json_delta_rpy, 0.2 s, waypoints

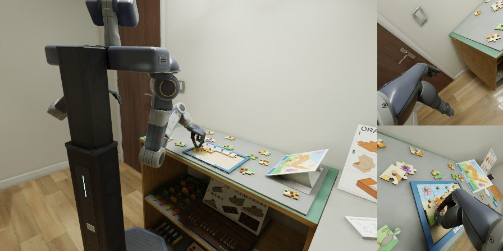R 355 -262 49, 0 -3 -100, 42 -91 3, 0, tips 15 35 124, 16 56 125, 7 45 63, -10 43 56, -22 42 51. L 402 410 193, 3 -2 -100, -91 42 -4, 96, tips 15 12 123, 21 -106 124, 4 -106 125, -13 -107 122, -28 -104 102. Base. Camera -618 -635 518, 86 39 -32, 42 -91 4

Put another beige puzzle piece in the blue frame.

{"right": {"position": {"x": 0.2, "y": 0.3, "z": -3.1}, "rotation": {"roll": 0.0, "pitch": -0.1, "yaw": 0.0}, "thumb": {"thumb_x": 2.6, "thumb_y": 17.0, "thumb_z": -6.0}, "index": {"index_x": 2.6, "index_y": -15.5, "index_z": -6.3}, "middle": {"middle_x": 0.0, "middle_y": 0.0, "middle_z": -0.2}, "ring": {"ring_x": 0.3, "ring_y": -0.2, "ring_z": 0.0}, "little": {"little_x": 0.4, "little_y": 0.0, "little_z": -0.1}}, "left": {"position": {"x": -0.3, "y": 0.2, "z": 0.0}}}
